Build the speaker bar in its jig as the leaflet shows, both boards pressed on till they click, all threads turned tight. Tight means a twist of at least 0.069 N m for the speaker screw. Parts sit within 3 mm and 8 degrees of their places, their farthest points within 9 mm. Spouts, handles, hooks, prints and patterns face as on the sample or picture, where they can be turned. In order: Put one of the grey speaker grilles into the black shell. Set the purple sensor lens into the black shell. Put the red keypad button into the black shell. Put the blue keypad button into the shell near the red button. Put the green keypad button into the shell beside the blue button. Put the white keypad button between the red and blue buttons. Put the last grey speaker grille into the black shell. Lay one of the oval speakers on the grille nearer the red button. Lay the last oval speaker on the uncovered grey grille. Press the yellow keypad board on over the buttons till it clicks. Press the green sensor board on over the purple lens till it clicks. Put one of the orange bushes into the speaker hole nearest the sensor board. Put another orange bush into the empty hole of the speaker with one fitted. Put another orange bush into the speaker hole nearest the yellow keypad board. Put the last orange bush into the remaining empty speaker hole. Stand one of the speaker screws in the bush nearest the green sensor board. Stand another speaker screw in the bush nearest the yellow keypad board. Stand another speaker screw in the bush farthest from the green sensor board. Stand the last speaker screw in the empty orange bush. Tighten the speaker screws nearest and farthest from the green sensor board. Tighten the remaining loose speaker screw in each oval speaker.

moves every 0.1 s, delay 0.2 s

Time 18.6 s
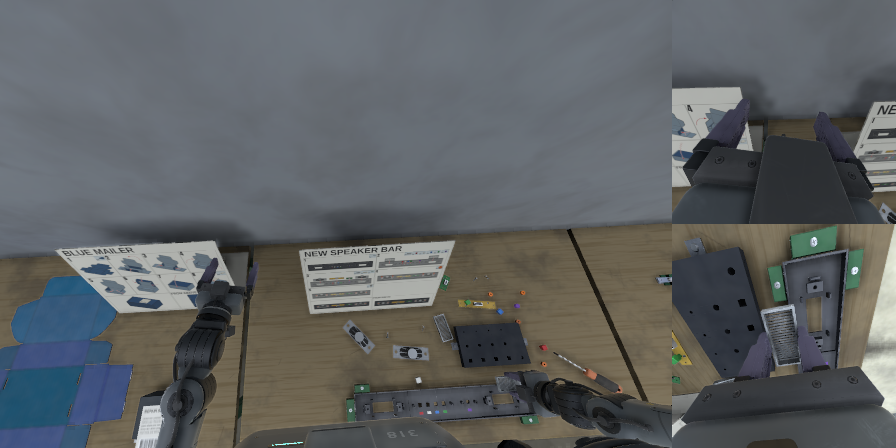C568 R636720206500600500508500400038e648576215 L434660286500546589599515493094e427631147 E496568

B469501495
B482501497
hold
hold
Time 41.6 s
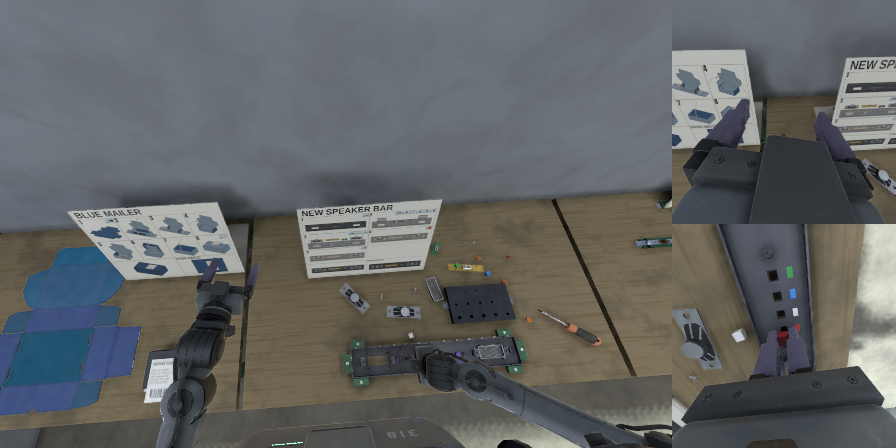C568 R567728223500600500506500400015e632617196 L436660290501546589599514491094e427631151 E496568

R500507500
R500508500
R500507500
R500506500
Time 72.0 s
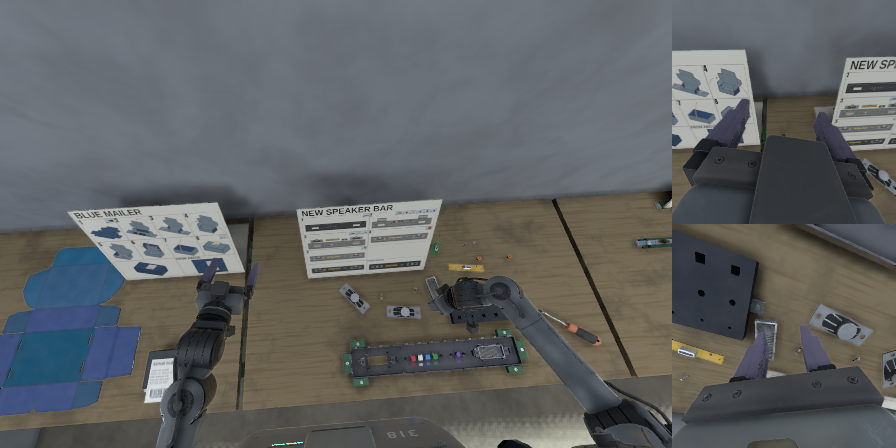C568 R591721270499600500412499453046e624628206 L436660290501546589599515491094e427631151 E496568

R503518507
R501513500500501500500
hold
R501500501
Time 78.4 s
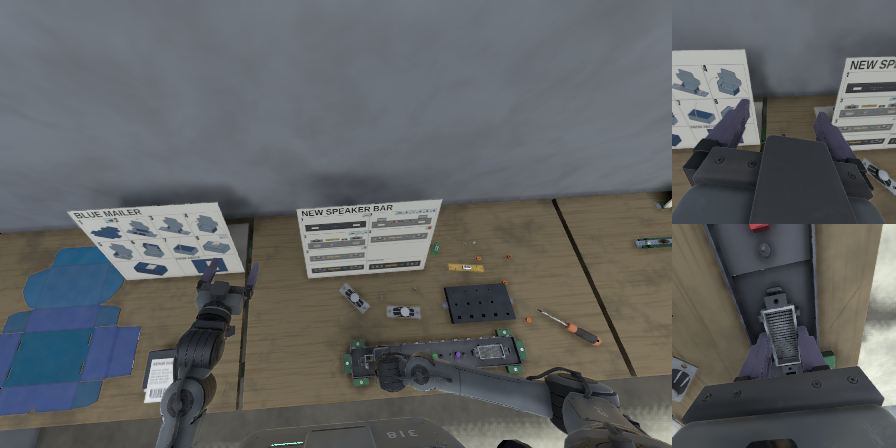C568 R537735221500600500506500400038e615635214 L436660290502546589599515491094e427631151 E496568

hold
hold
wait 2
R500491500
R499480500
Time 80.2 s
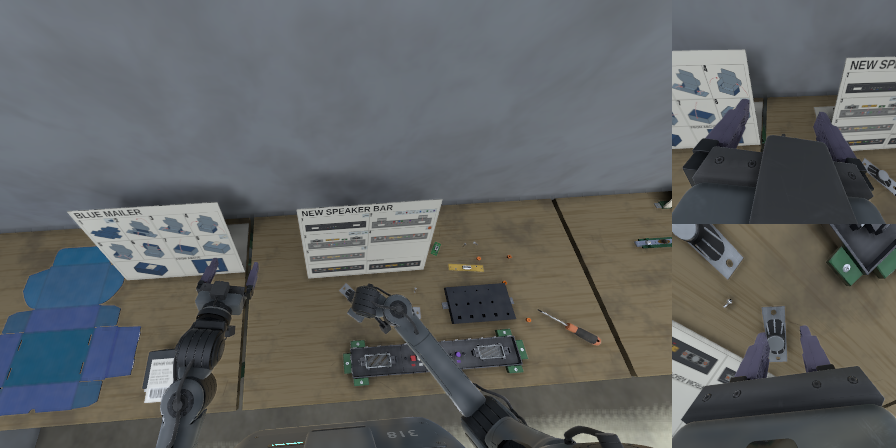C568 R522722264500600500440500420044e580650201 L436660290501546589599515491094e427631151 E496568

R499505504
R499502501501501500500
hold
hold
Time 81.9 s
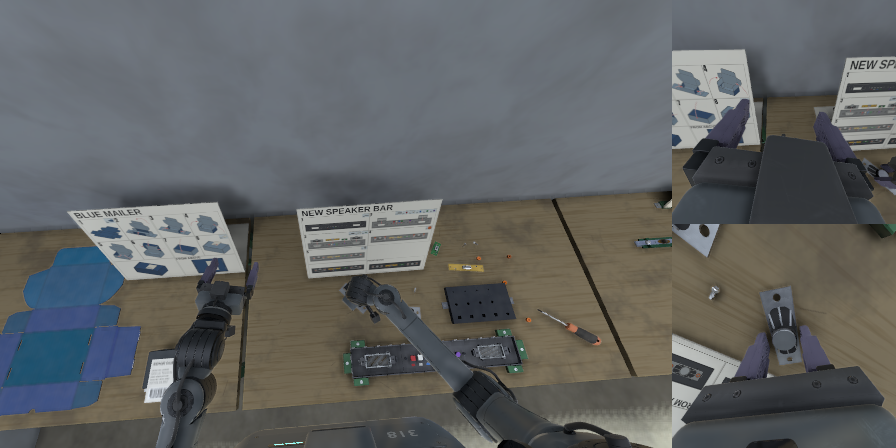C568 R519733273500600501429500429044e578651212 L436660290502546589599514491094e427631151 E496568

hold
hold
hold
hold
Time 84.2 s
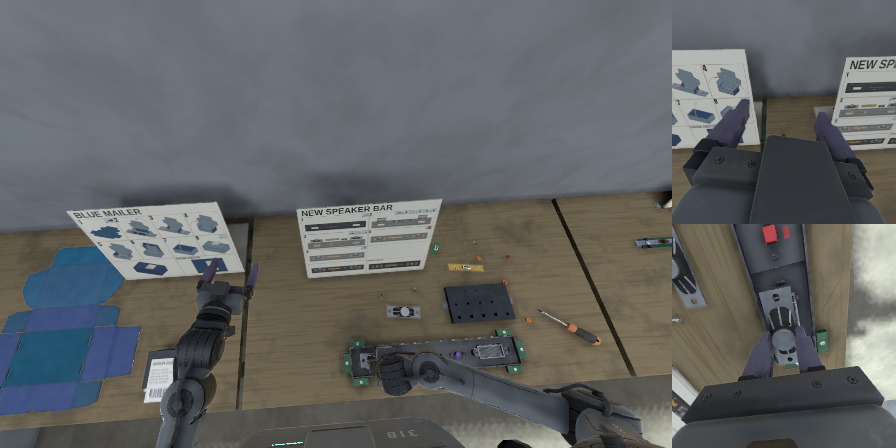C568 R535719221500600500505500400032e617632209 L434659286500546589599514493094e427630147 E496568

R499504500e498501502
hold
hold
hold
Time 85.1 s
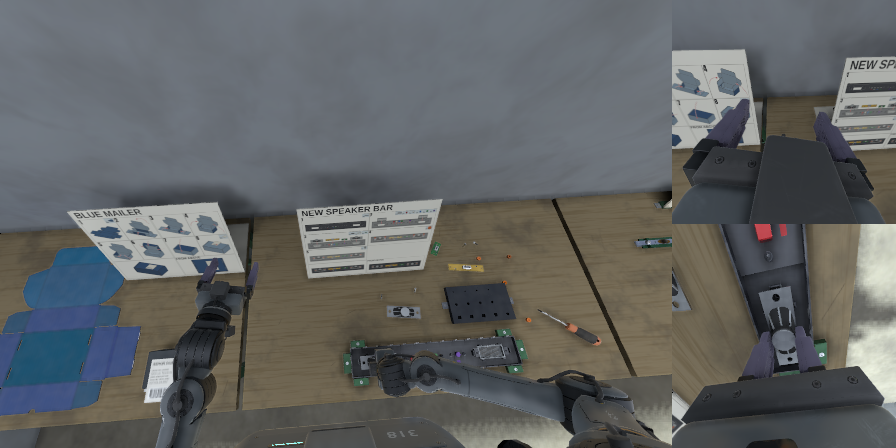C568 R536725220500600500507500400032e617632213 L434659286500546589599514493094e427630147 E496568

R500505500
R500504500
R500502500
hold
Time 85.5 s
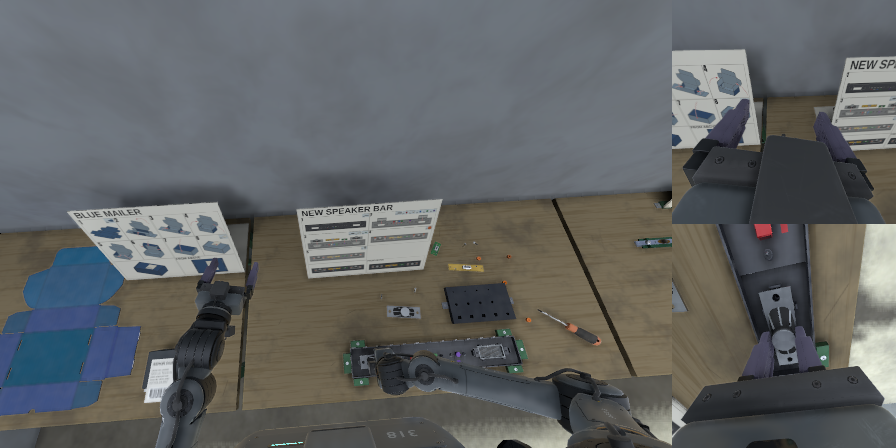C568 R536728220500600500507500400032e616633214 L434659286500546589599515493094e427630147 E496568

hold
hold
R500500500500500500510
R500500500500500500506
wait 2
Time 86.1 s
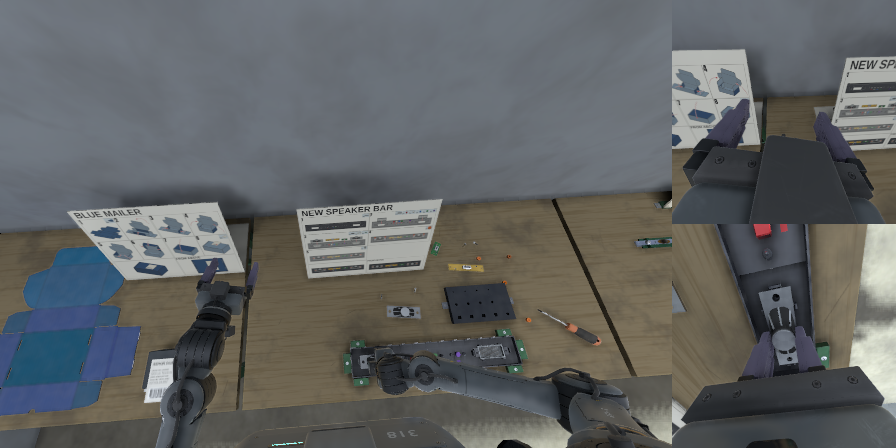C568 R536728220500600500507500400032e616633214 L434659286500546589599514493094e427630147 E496568

hold
hold
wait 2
R501489501
R502480503
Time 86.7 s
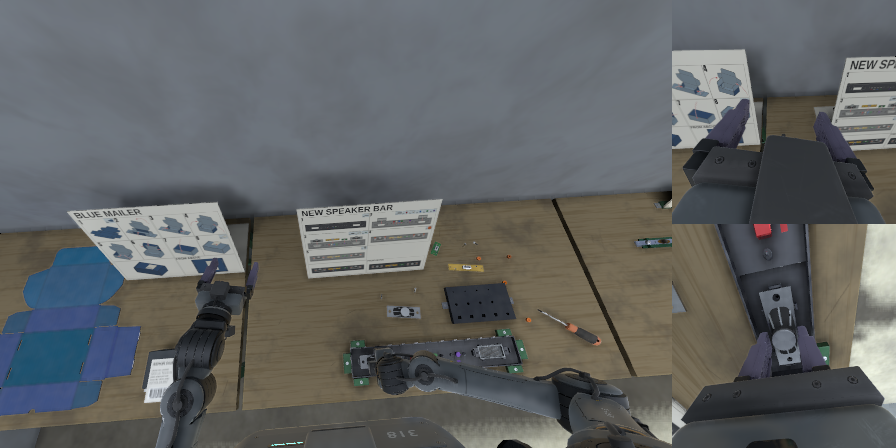C568 R536728220500600500507500400038e616633214 L434659286500546589599515493094e427630147 E496568

R508483512500501500500
R516492523500503499508
R525497537500504499500
R532499546500504500500
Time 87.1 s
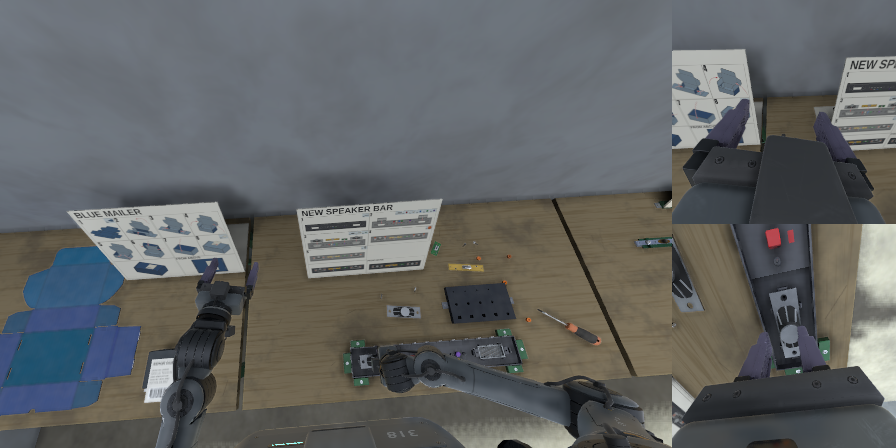C568 R538722224500600500506500400038e618631211 L434659286500546589599514493094e427630147 E496568

R535500550500504500500
R535500551500504500500
R531500546500504500500e505495518
R527500539500504500500
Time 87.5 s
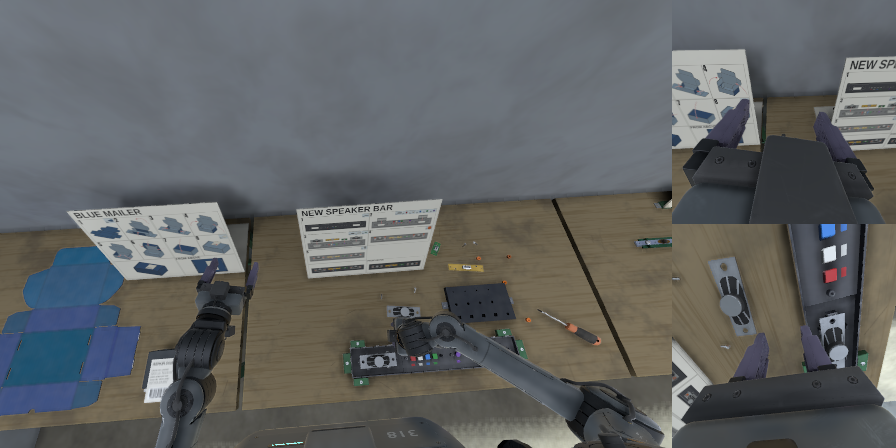C568 R552721244500600500500500400046e620630208 L434659286500546589599514493094e427630147 E496568

R518503526
R509506513
hold
hold
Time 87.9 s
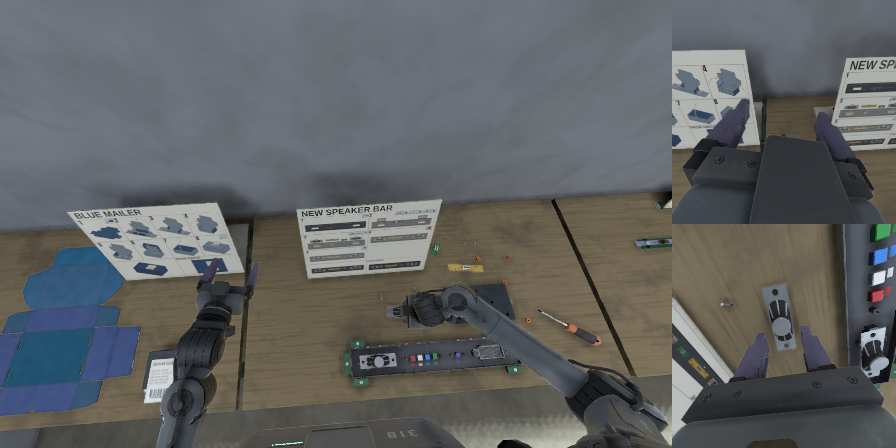C568 R564723259500600500494500400046e622629215 L436660290502546589599514491094e427631151 E496568

R500500500
hold
R500502500
R500508500
R499514500
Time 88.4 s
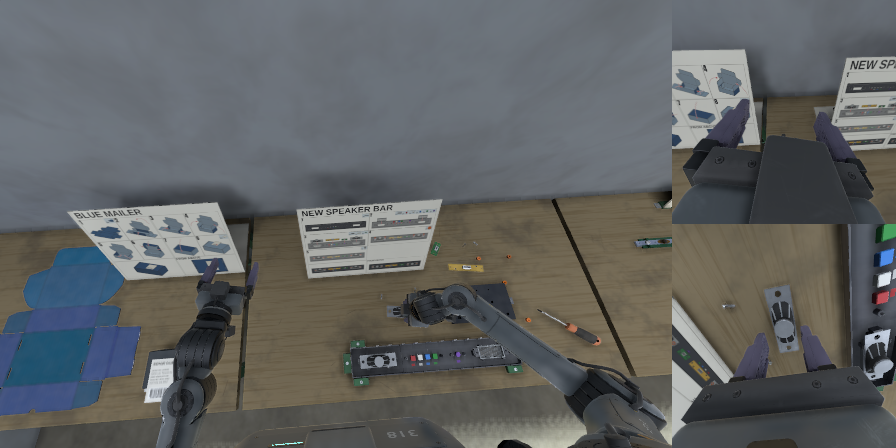C568 R564724260500600500494500400046e622629216 L436660290502546589599514491094e427631151 E496568

R500516500
R500515501
R500511501
R500508500
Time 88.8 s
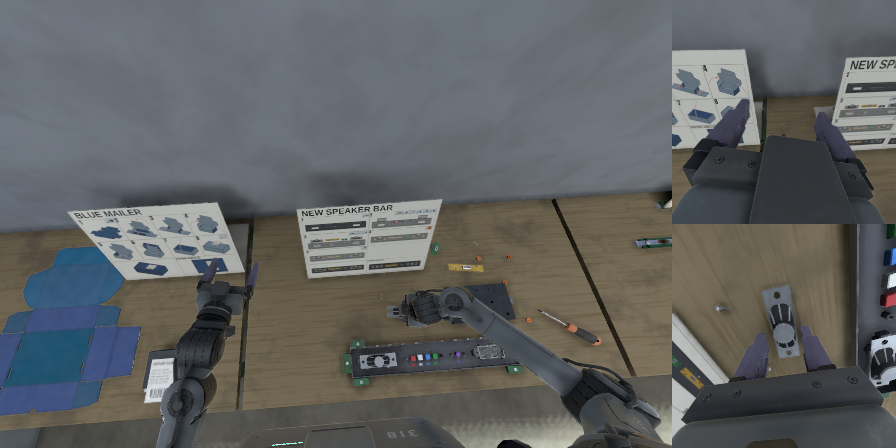C568 R564729260500600500494500400046e621630216 L436660290501546589599515491094e427631151 E496568

R500504500
hold
hold
R500500500500500500481
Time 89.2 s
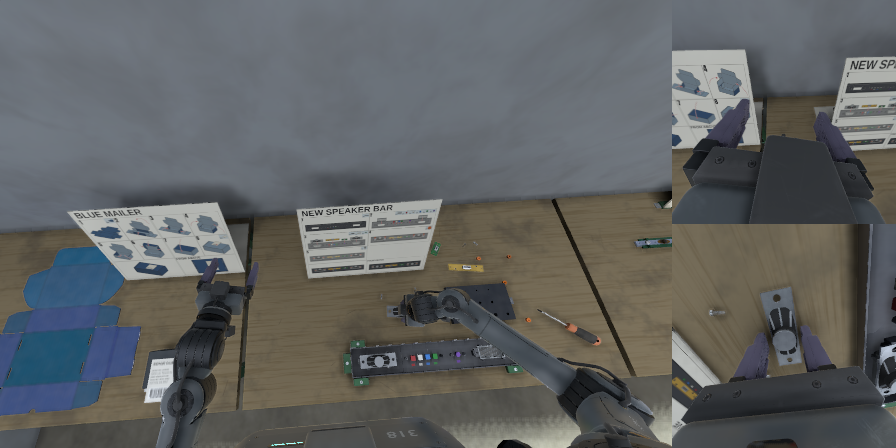C568 R564733260500600500494500400046e620631216 L436660290501546589599515491094e427631151 E496568

hold
hold
hold
hold
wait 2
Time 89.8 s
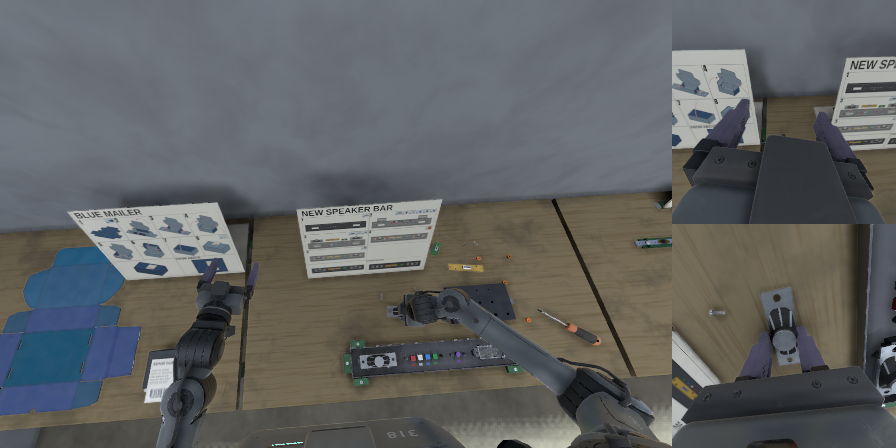C568 R564733260500600500494500400037e620631216 L436660290502546589599514491094e427631151 E496568

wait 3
R500492500
R500483500
R502471499
R506464498
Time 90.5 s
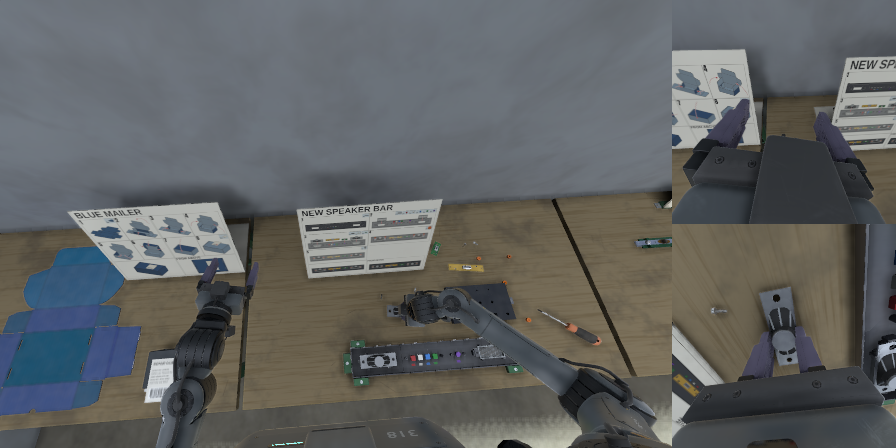C568 R564730260500600500494500400032e620631216 L436660290502546589599515491094e427631151 E496568

R517470493500499499500
R530482486
R543493480500498500500
R551498477500497500500
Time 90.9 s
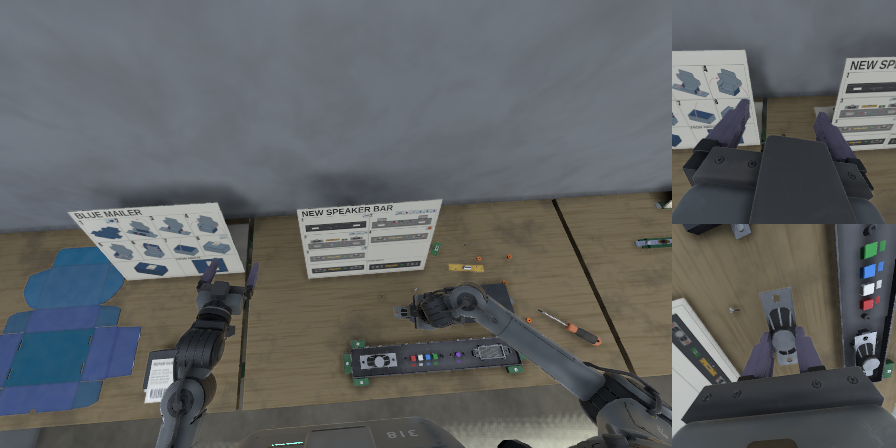C568 R569718258500600500494500400032e626626215 L436660290502546589599515491094e427631151 E496568

R554500476500497500500
R554500477500498501500
R554499477500498500500
R554499476500497500500
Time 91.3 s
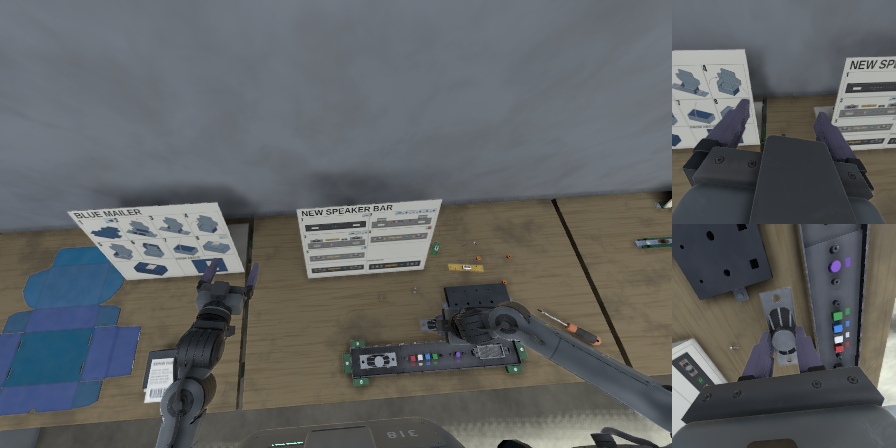C568 R591717247500600500498500400032e640606210 L436660290502546589599514491094e427631151 E496568

R554500475500497500500
R554500476500497500500
R552499477
R548501479500498500500
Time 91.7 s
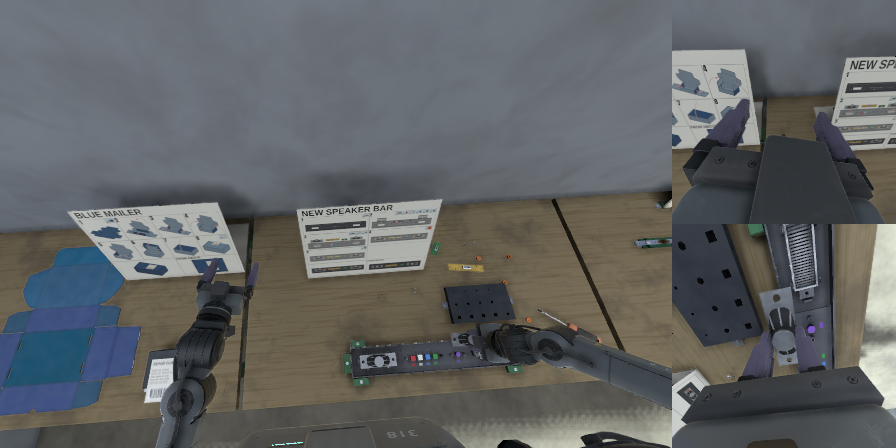C568 R615717236500600500502500400032e648584213 L436660290502546589599514491094e427631151 E496568

R537508483500498499500
R523515489
R510521495
R503521499
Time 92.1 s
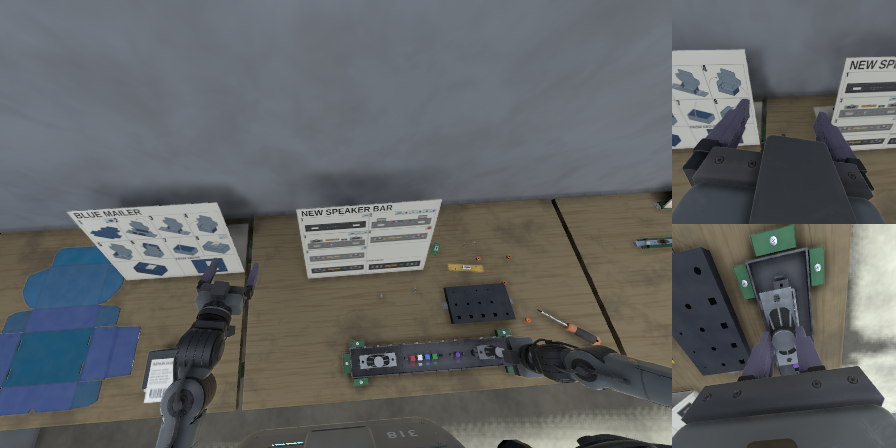C568 R633719228500600500505500400032e649575217 L436660290502546589599514491094e427631151 E496568

R500513500
R500504500500499500500
hold
hold
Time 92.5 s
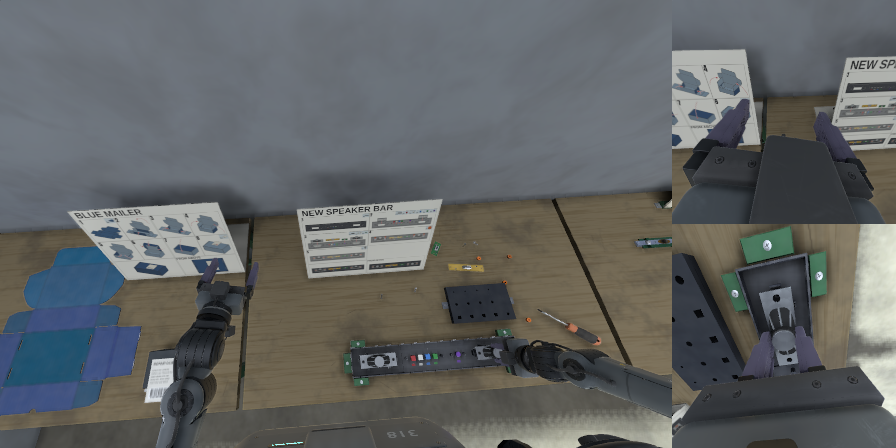C568 R635726227501600500505500400032e648583211 L436660290501546589599515491094e427631151 E496568

hold
R500502500
R500504499
R500504499
R500504500
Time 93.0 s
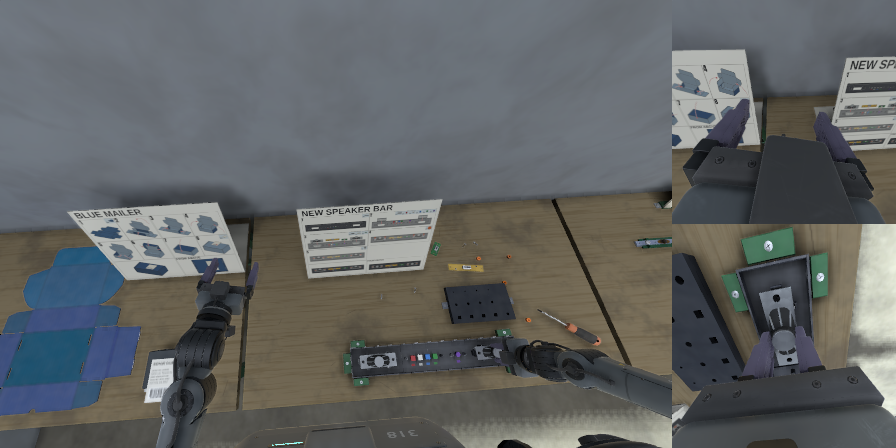C568 R635727227500600500506500400032e648584211 L436660290502546589599514491094e427631151 E496568

R500504500
R500504500
R500503500
R500501500
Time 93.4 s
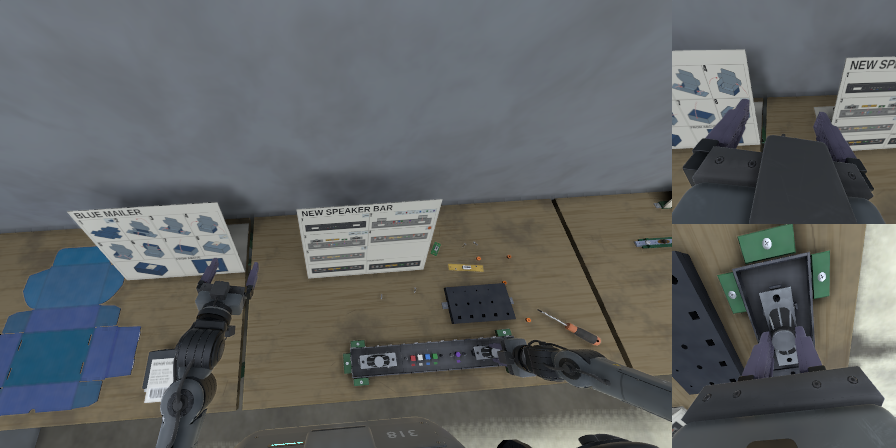C568 R635729227500600500506500400032e648586210 L436660290502546589599515491094e427631151 E496568

hold
hold
R500500500500500500510
R500500500500500500506
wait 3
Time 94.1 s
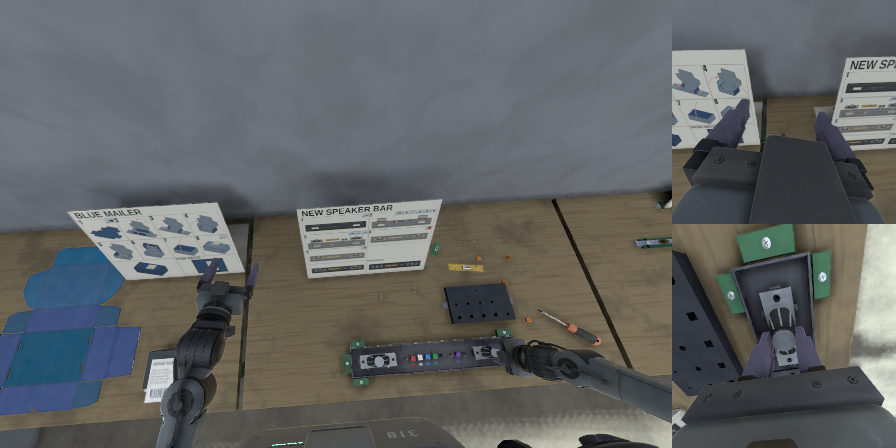C568 R635729227500600500506500400032e647587209 L436660290502546589599515491094e427631151 E496568

hold
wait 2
R500488500
R500477503
R500478514500501500500
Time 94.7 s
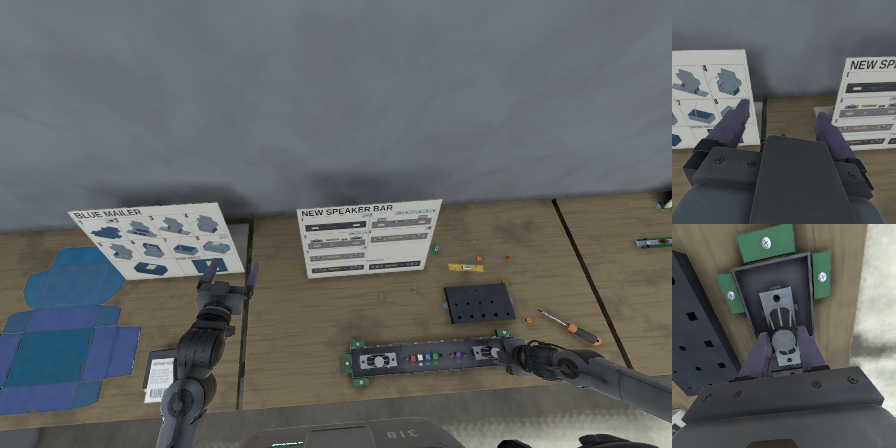C568 R635729227500600500506500400038e647587209 L436660290502546589599515491094e427631151 E496568

R498487528500502501486
R496495545500502501500
R495498558500503500500
R495499564500503500500
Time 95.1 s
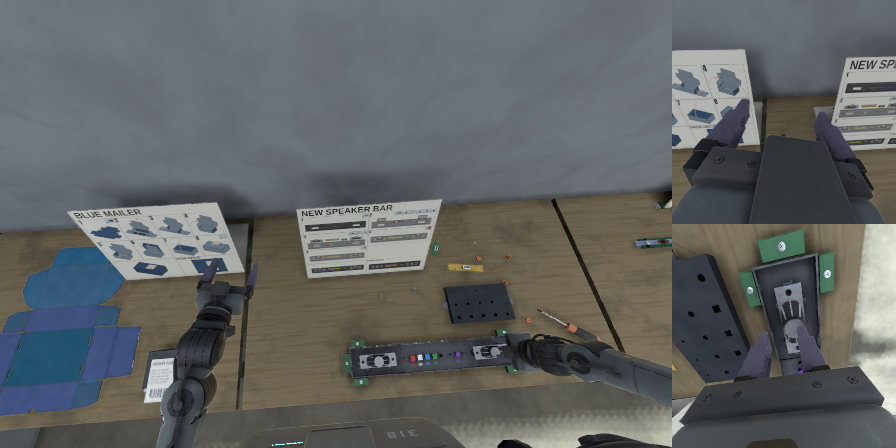C568 R634721233500600500504500400038e649579215 L436660290502546589599515491094e427631151 E496568

R495500565500503500500
R495500565500503500500
R495500565500503499500
R495500564500503499500
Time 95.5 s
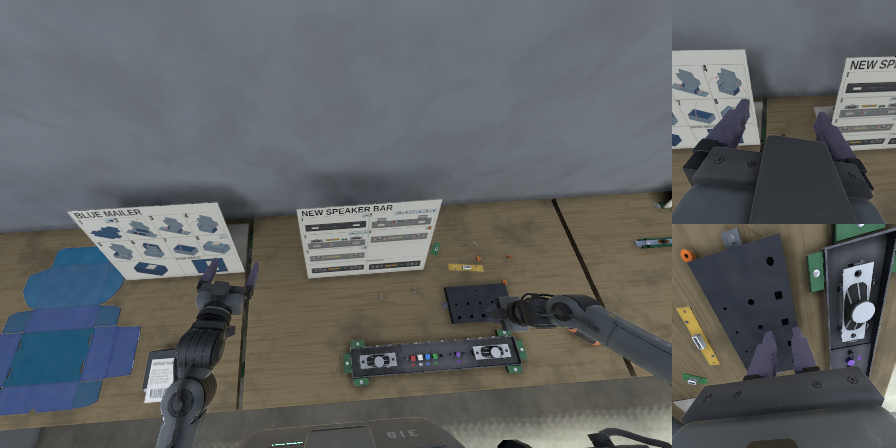C568 R633721260500600500500500400024e646592215 L436660290501546589599515491094e427631151 E496568

R494500562500503500500
R495500553500502500500
R497502542500502500500
R499512524
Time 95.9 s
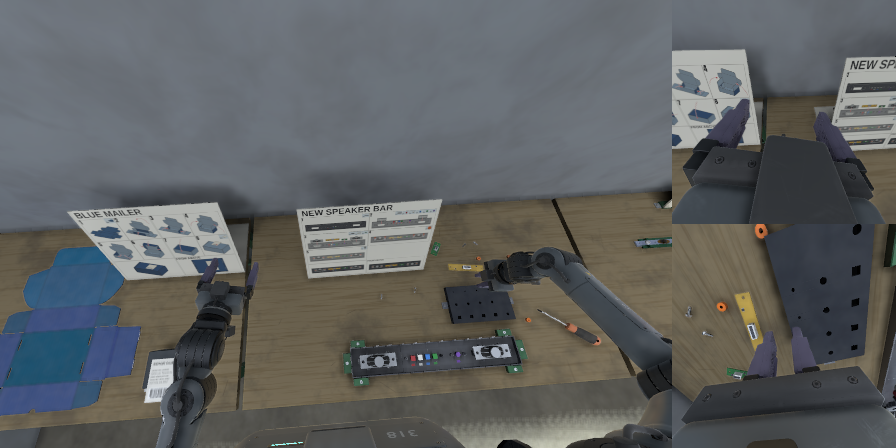C568 R631721288500600500495500400024e636610226 L436660290501546589599515491094e427631151 E496568

R499519510
R500515501
hold
hold
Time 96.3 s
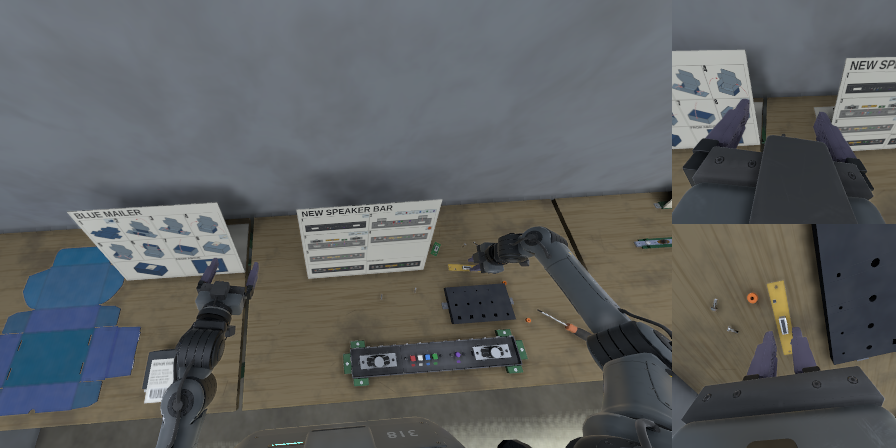C568 R630725300499600500494500400024e628617237 L436660290501546589599515491094e427631151 E496568

hold
R500508500
R500515501
R499517501
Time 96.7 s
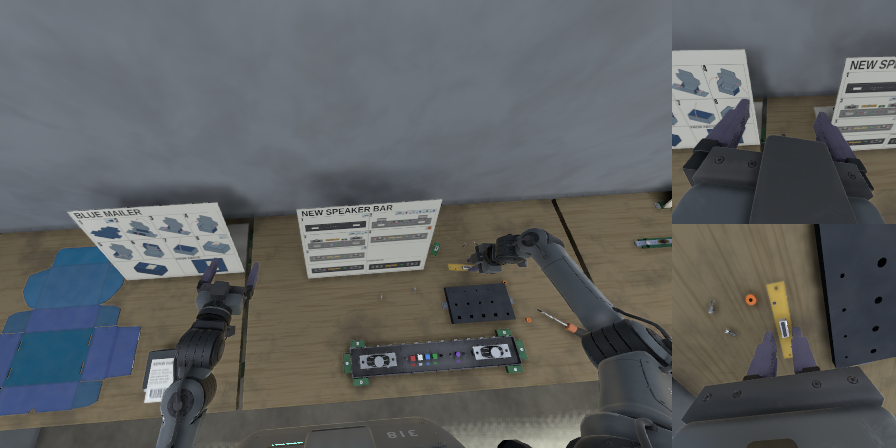C568 R630727300500600500494500400024e628617237 L436660290502546589599514491094e427631151 E496568

R500515500
R500512499
R501509500
hold
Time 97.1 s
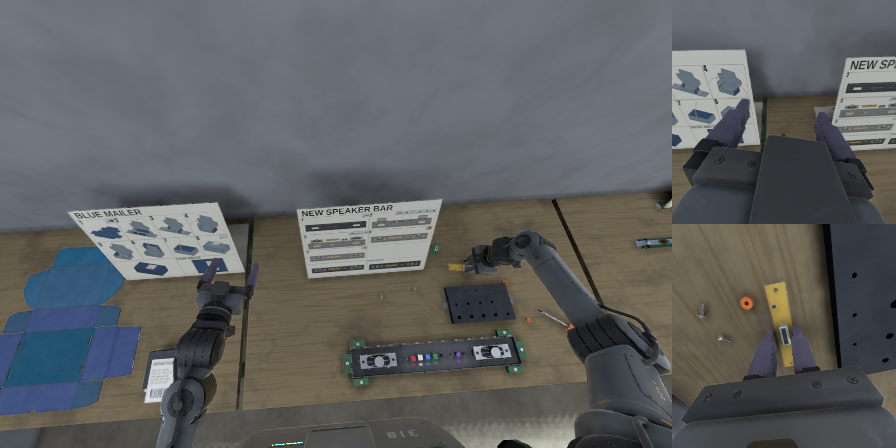C568 R630733300500600500494500400024e624621240 L436660290501546589599515491094e427631151 E496568

hold
R500500500
R500500500500500499484
hold
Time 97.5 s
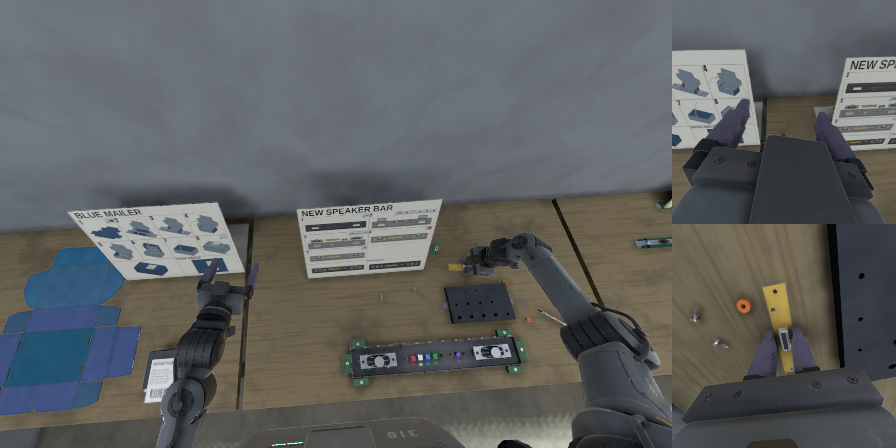C568 R630736300500600500494500400024e623622241 L436660290502546589599514491094e427631151 E496568

R500500500500500500500
hold
R500500500
hold
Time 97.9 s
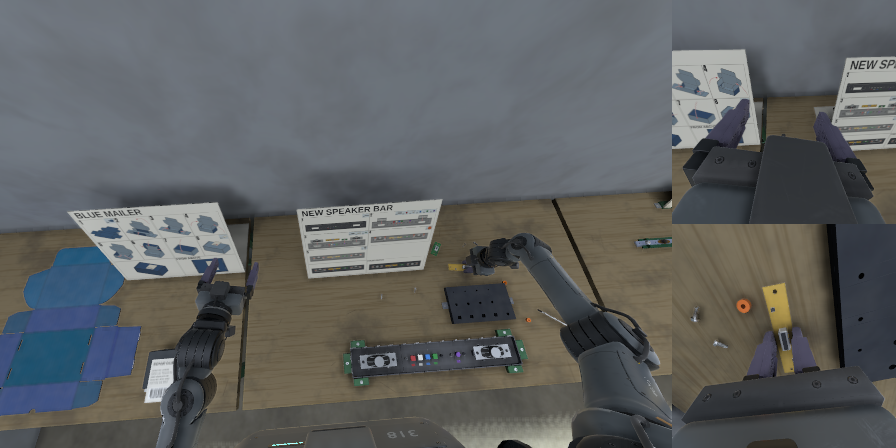C568 R630736300500600500494500400024e623622241 L436660290502546589599514491094e427631151 E496568

hold
hold
hold
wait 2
R500500500500500500497
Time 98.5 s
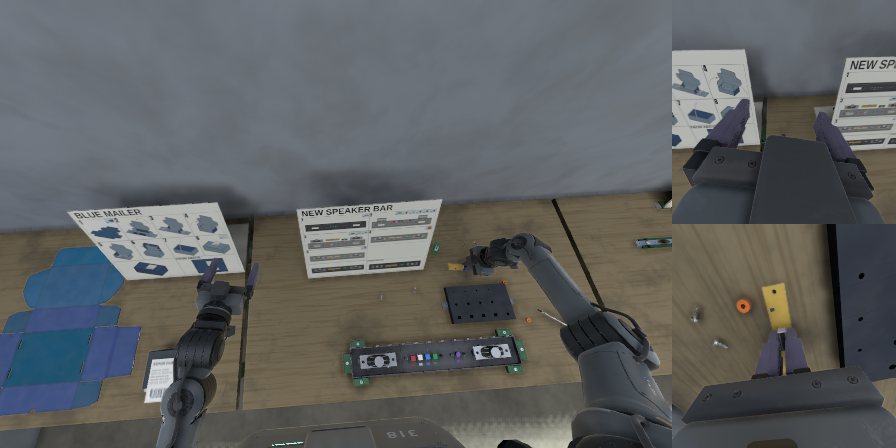C568 R630736300500600500494500400011e623622241 L436660290502546589599515491094e427631151 E496568

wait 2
R500492500
R500482500
R500470498
R497463495
R490469485500499500500
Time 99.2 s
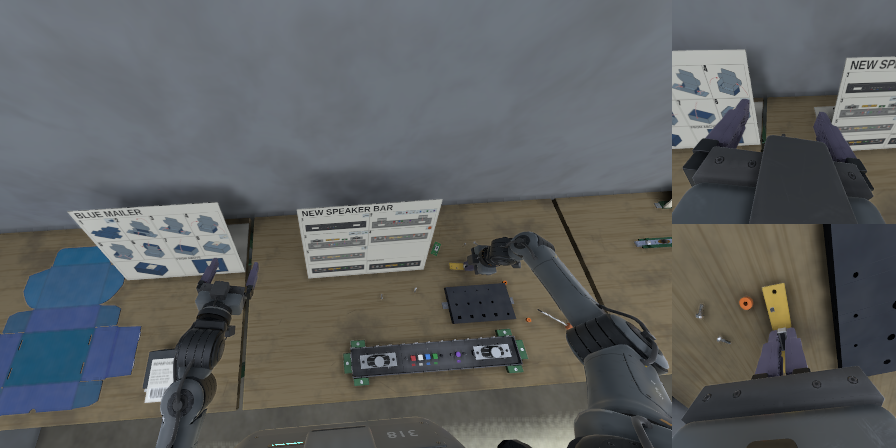C568 R630732300500600500494500400011e625620239 L436660290502546589599514491094e427631151 E496568

R481482473
R473493460500498501500
R468499453500498501500
R466501451499498500500
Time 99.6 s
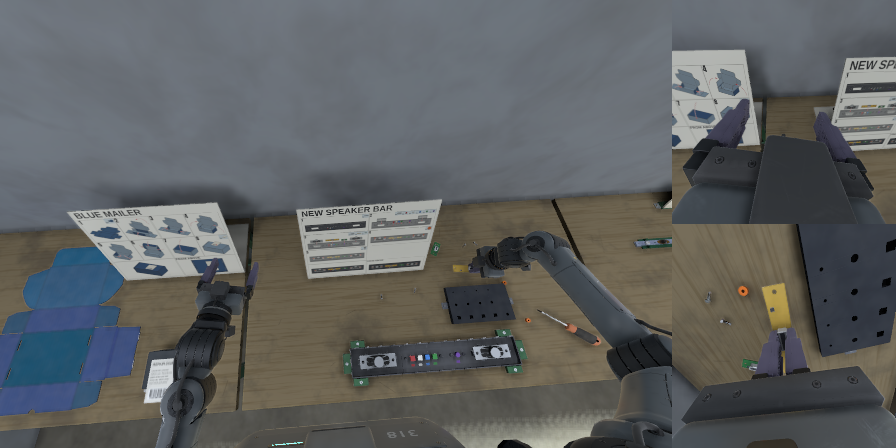C568 R626719294501600501495501400011e634613230 L436660290502546589599514491094e427631151 E496568

R465501451499498500500
R465500451500498501500
R466500449500498501500
R466501450500497500500
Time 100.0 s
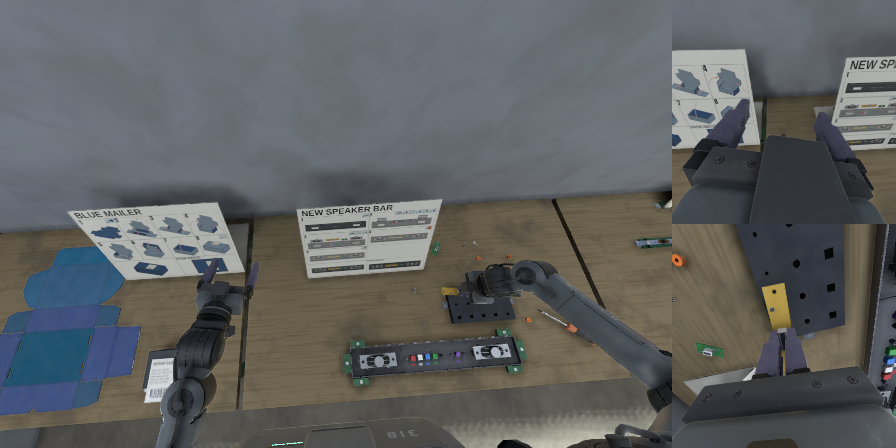C568 R611719273501600500498500400011e639607218 L436660290502546589599515491094e427631151 E496568

R465501451
R466500451500498501500
R466500450500498501500
R467500451500498500500
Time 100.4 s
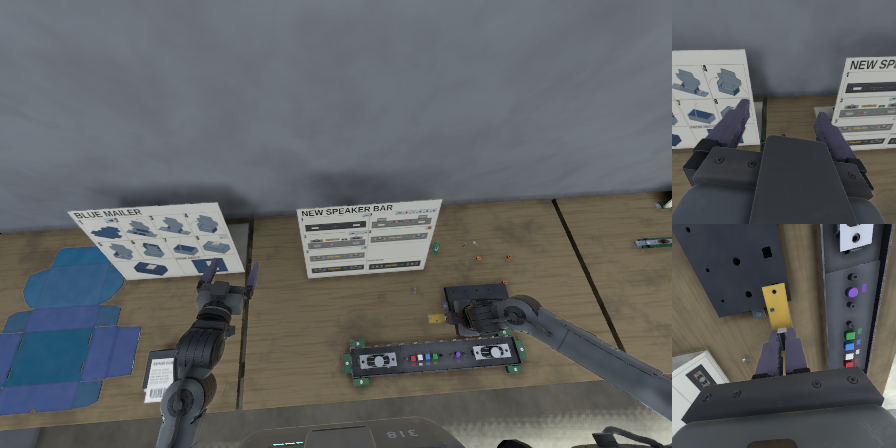C568 R595719251501600500501500400011e642603211 L436660290502546589599515491094e427631151 E496568

R468502455500498500500
R476507465500498500500
R484512476
R492519489
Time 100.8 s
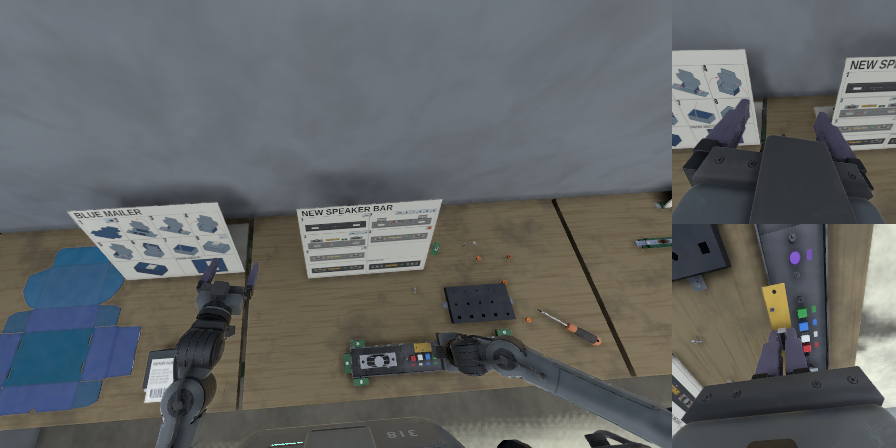C568 R580719230500600500504500400011e641604204 L436660290502546589599515491094e427631151 E496568

R498522497
R500514501
R500504500
hold
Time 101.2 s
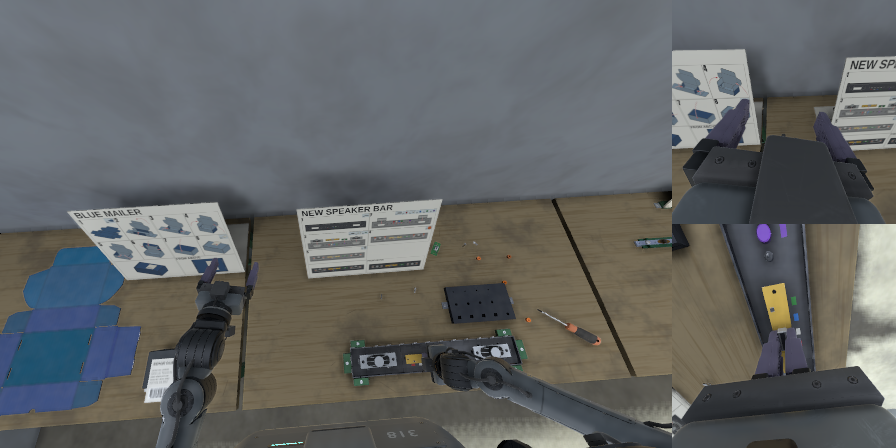C568 R576727224500600500505500400011e637610199 L436660290501546589599515491094e427631151 E496568

hold
hold
R501502500500499500500
R501504499
R500505499
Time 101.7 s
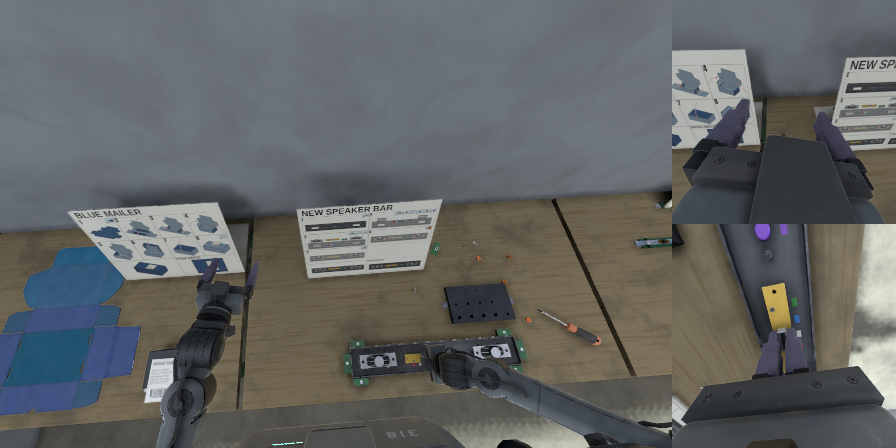C568 R576728224500600500505500400011e636611199 L436660290502546589599514491094e427631151 E496568

R500504500
R500504500
R500504500
hold
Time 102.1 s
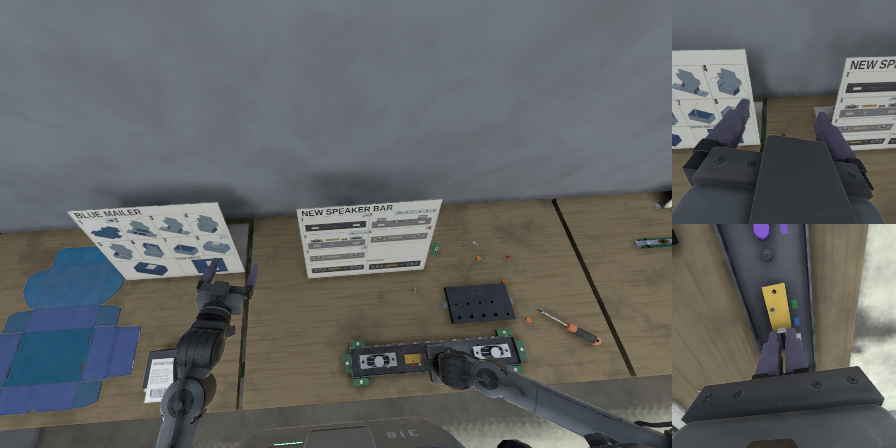C568 R576730223500600500506500400011e636612199 L436660290502546589599515491094e427631151 E496568

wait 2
R500502500
R500503500
R500505500
R500508500
R500511500
R500512500
